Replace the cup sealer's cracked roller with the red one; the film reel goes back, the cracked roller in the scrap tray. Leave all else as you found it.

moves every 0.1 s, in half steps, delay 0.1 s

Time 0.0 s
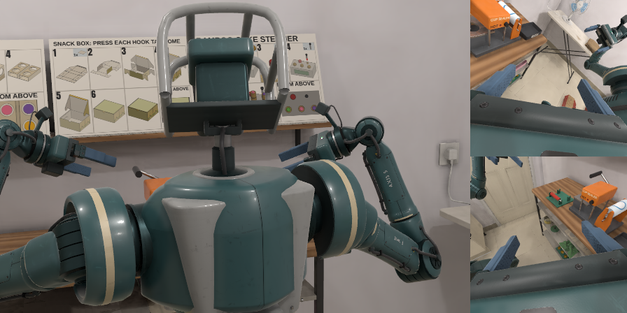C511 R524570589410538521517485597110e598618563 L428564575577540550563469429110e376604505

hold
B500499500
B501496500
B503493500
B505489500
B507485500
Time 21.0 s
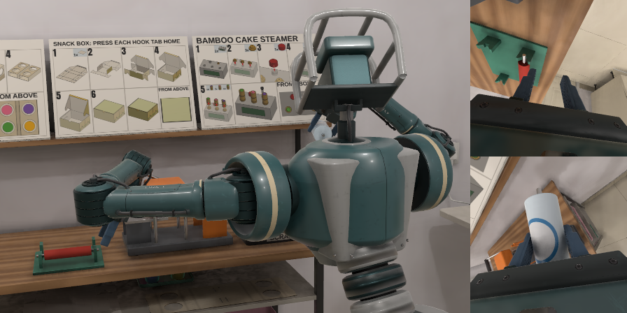C511 R562569698462575554588547497051e641577669 L407622628453588497529512405044e429579555

L379496518495502519500
L394494518496502517500
L421496515497502512500
L450496511500500509500
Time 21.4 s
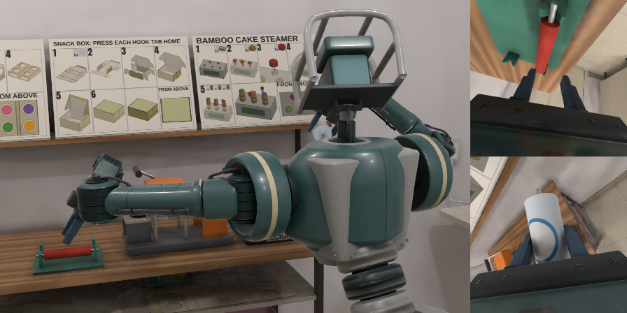C511 R562569698462575554588547497051e641577669 L385622631444583494527511404044e429579560

L477498508
L493498505
hold
hold
L498516505
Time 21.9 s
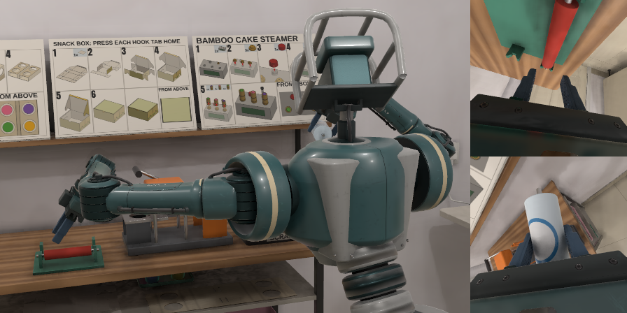C511 R562569698462575554588547497051e641577669 L382621631442581494527512404044e430579561

L497534508
L495548509
L497550508e503510507
L499546507
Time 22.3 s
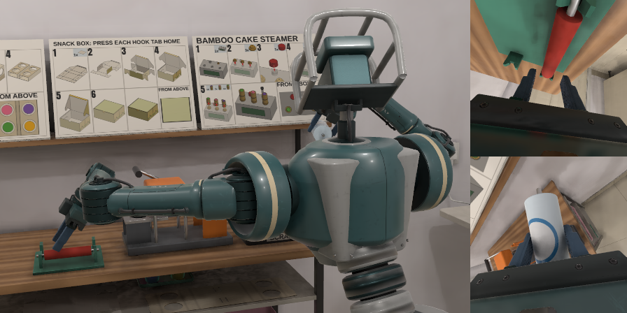C511 R562569698462575554588547497051e641577669 L381630633442581494527512405044e430582564

L500536504
L498522501
hold
L500500500
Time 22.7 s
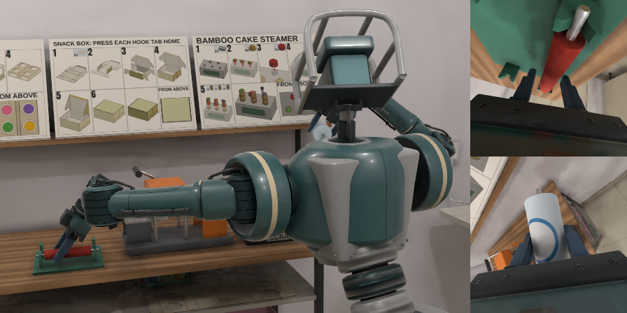C511 R562569698462575554588547497051e641577669 L380635634442581494527512405044e430583565

L502500499500500500460
L500500500500500500460
L500500500500500500460
L500500500500500500466
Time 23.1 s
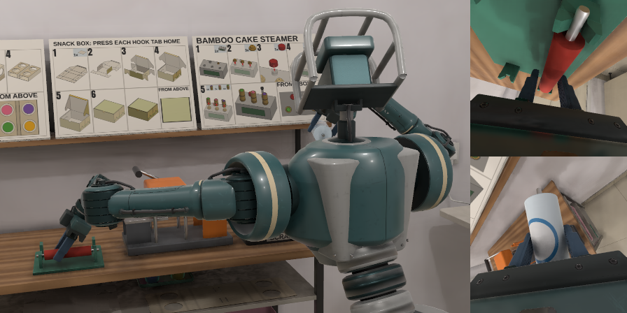C511 R562569698462575554588547497051e641577669 L381635634442581494527512405026e430583565

hold
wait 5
L500484500
L501466502500502500500
L505438502500504500500
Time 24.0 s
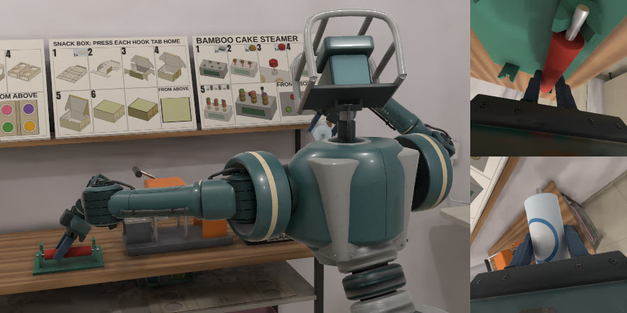C511 R562569698462575554588547497051e641577669 L381633634442581494527512404025e430582564

L514420502500510500500
L536412508501526497500
L558416512502542495500
L567420514502550495500
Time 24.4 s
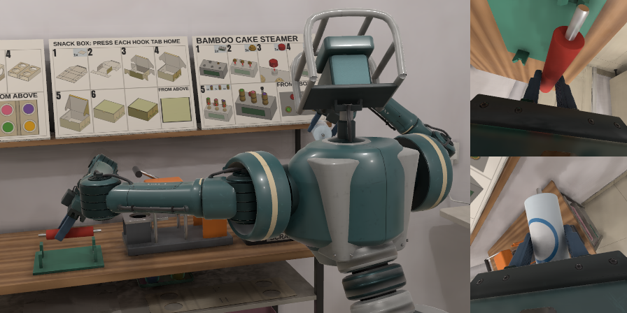C511 R562569698462575554588547497051e641577669 L386617635443582502514512402025e429576559

L573420516504552494500
L577422516504552494500
L581420519502552495500
L587420523501552497500
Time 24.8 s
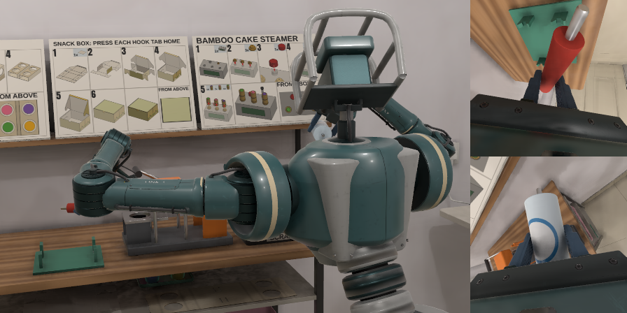C511 R562569698462575554588547497051e641577669 L401601638450583524478515404025e429572551

L593420527499550498500
L600422533498548501500
L604426537496544502500
L605432541493538505500e511462554
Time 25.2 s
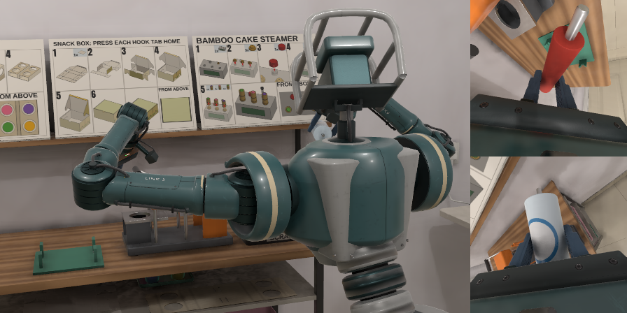C511 R562569698462575554588547497051e641577669 L421584644462584539445514417025e429567556

L605440545493534510500e516460565
L605456554494530511500e521462574
L607476564494530511500
L600504574494530511500
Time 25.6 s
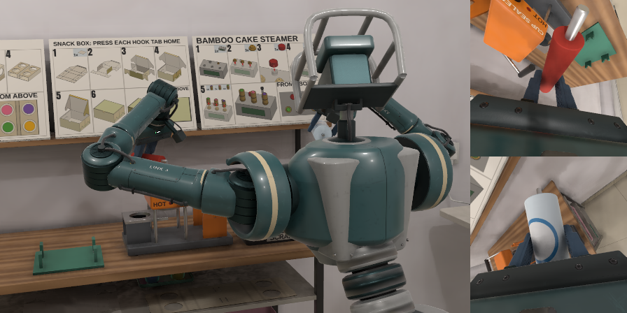C511 R562569698462575554588547497051e641577669 L443574654466583544427506432025e434560571

L594528579494530511500
L582548582496530511500
L576560583498530510500
L569570583498530510500
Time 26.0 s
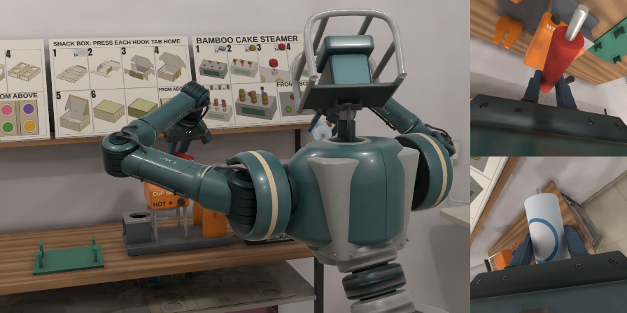C511 R562569698462575554588547497051e641577669 L462580670469582547414496449025e441560587

L563574579498528510500
L553572571500524509500
L543566562499520507500
L529550546500514504500
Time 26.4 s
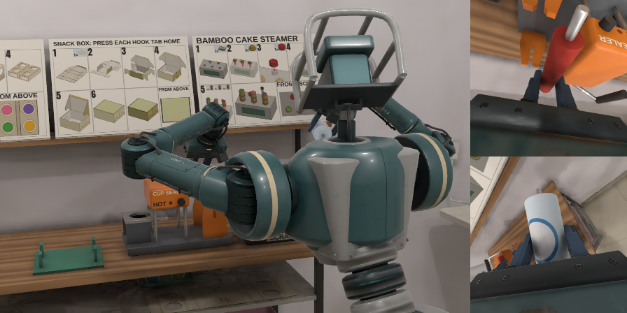C511 R562569698462575554588547497051e641577669 L474595686472581551406489466025e448566599

L519532529501510502500
L508516514
L502504504500502500500
L500500500
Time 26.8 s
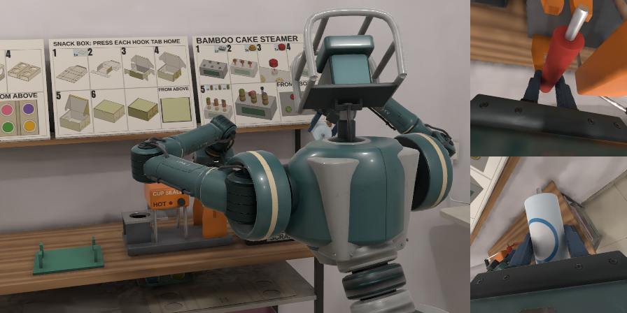C511 R562569698462575554588547497051e641577669 L478601692474581553405488472025e451568601

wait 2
L500502500
L497506499
L497514499
L499520498
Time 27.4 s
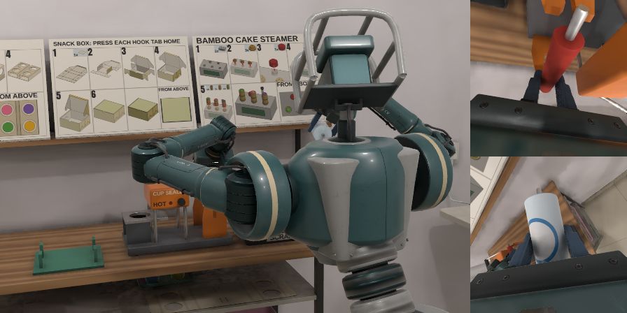C511 R562569698462575554588547497051e641577669 L477602692474581553405488472025e450569601

L502528499
L500534500
L500546500
L499554498
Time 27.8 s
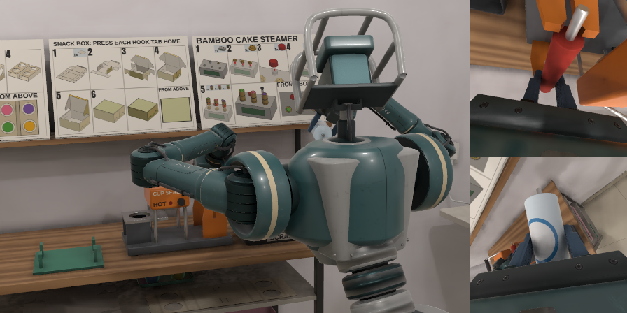C511 R562569698462575554588547497051e641577669 L477609692474581553405488472025e450572601

L500554500
L500548500500502500500
L502538499
L501526497
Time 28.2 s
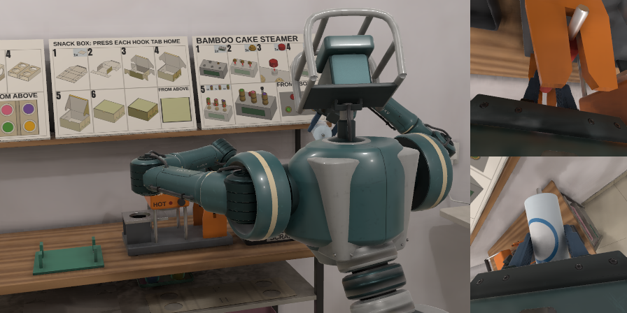C511 R562569698462575554588547497051e641577669 L477620692474581553405488473025e450577601

L499512498
hold
hold
L500502500500500500519
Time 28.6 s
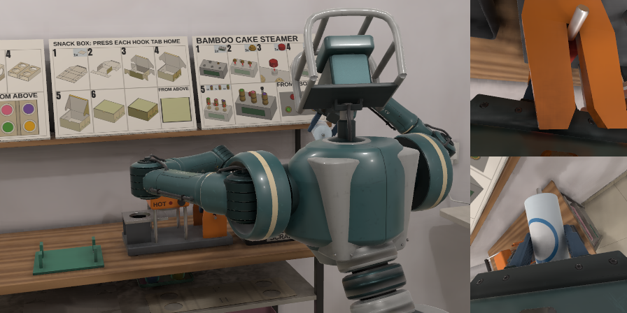C511 R562569698462575554588547497051e641577669 L477622692474581553405488473025e450578601

hold
hold
hold
hold
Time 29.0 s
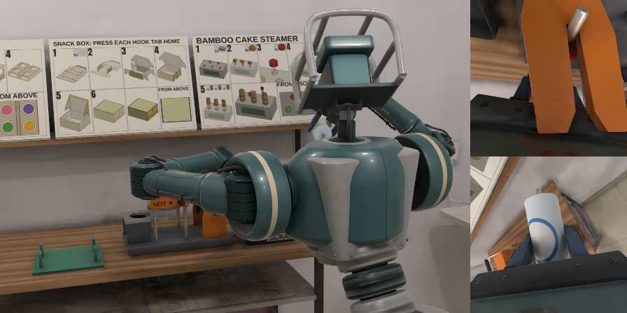C511 R562569698462575554588547497051e641577669 L477622692474581553405488473044e450578601

hold
L502484499
L503466501
L506440504
L510422502500500500540
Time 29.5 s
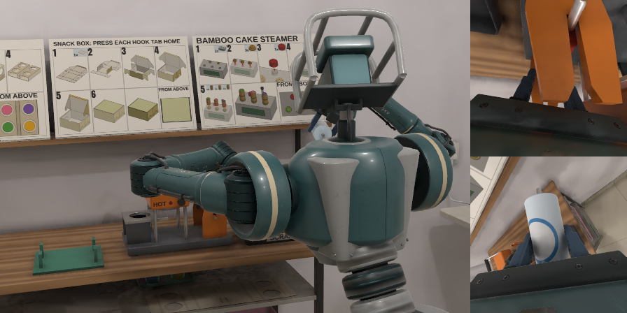C511 R562569698462575554588547497051e641577669 L478616692474581553405488473044e450575601

L520410496500498500540
L532412484500498500540
L556440458500498500540
R497500499 L573474433500496500540
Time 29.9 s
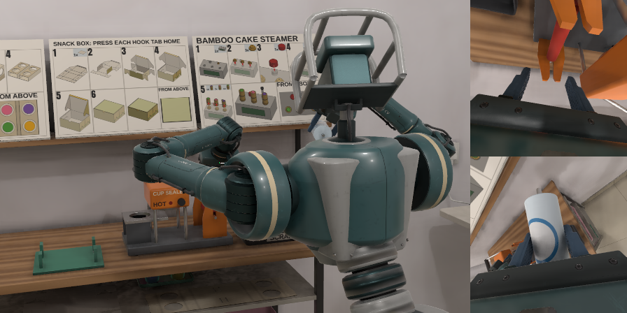C511 R562569698462575554588547497051e641577669 L485599688474581553405488472072e452566602

R483504496500498500500 L576490414500494500538
R464510494500496500500 L560490404500492500500
R434522490500492500500 L515476400500490500500
R407532486500490500500 L469460400498490501500
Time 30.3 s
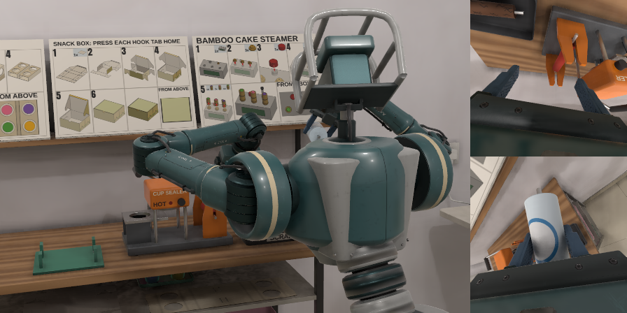C511 R555571697460575552588547499051e636577671 L496596669471580552406488467108e450563600

R385540481500488500500 L436448408497492499500
R375542479501486502500 L420446417497492499500
R370544478501484502500 L411444426500492500500
R368544479501484502500 L407444434500492500500
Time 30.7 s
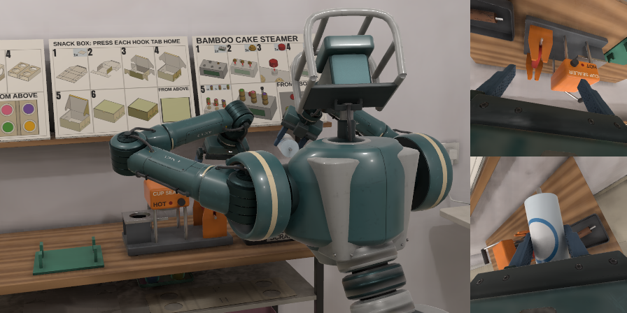C511 R530580693455575548588547508051e617581675 L481585652468581550408488462110e439559583

R370544478500486500500 L414450444
R370544478500486500500 L424456452498494501500
R370544478501484502500 L443468466
R373544479501484502500 L463478479
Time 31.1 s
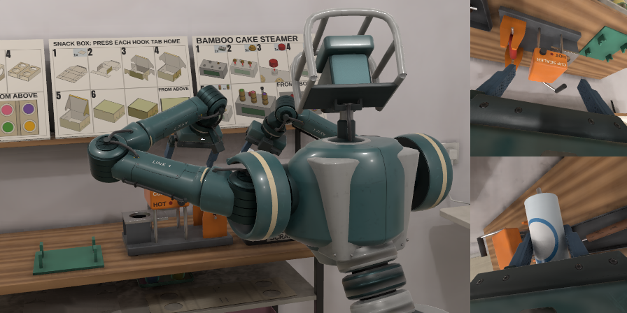C511 R503590689451576543587547517051e597583674 L466576642467581549410488459110e433559568

R380542481501486502500 L480490489
R393536481501488502500
R422526486501492502500
R448516492501494502500
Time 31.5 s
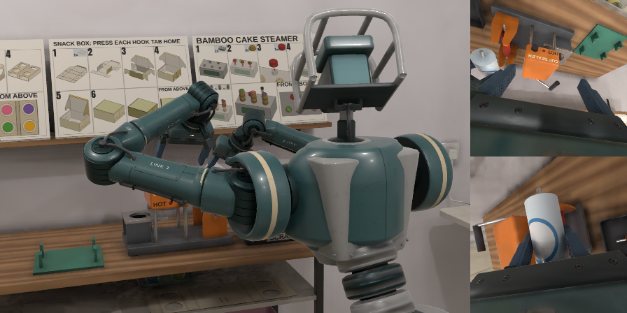C511 R481598685447575539585547525051e580585669 L463575640467581549410487459110e432559565

R477504497
R493500499
hold
hold
R503504501
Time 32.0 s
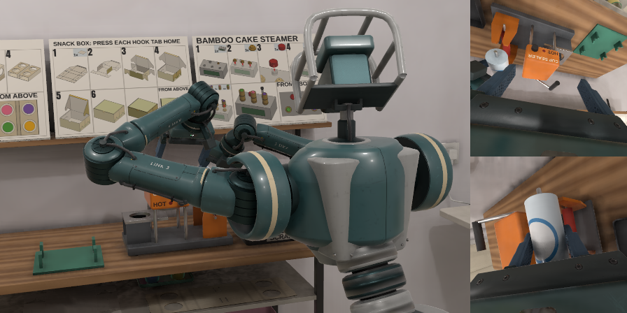C511 R477599684446575538584547526051e578585669 L464575640466581549410487459110e432559565

R503512501
R501520502
R501522502
R501528502
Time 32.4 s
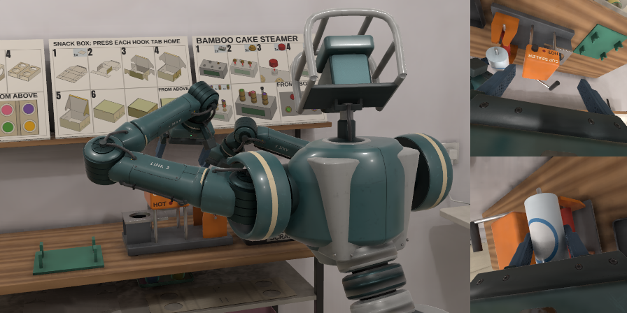C511 R477602685446575538584547526051e579587669 L464575640466581549410487459110e432559565

R500532500
R500540500
R500542500
R502536499
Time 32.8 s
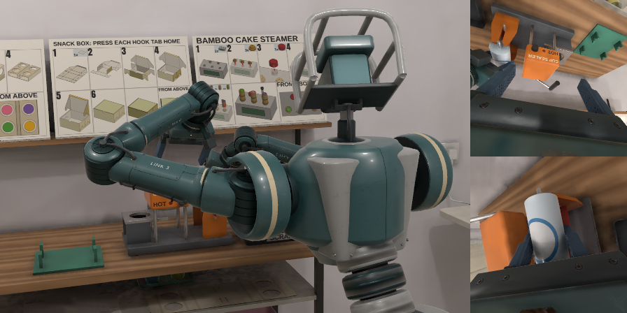C511 R477609685446575538584547526051e580592668 L464575640466581549410487459110e432559565

R502526499
hold
R500504500
hold
